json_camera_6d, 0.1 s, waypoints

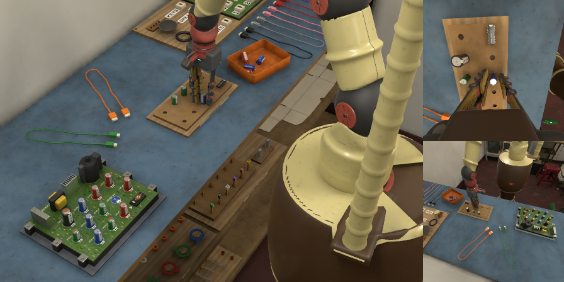R -24 -132 1824, -1 73 69, 84 38 -39, 28. Camera 1961, 1 -73 -69
{"arm": {"position": [-0.024, -0.132, 1.824], "rotation": [0.540, -0.575, 0.615, 0.842, 0.378, -0.385], "gripper": 0.028}}

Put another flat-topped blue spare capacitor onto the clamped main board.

{"arm": {"position": [-0.024, -0.132, 1.824], "rotation": [0.540, -0.576, 0.614, 0.842, 0.380, -0.383], "gripper": 0.000}}
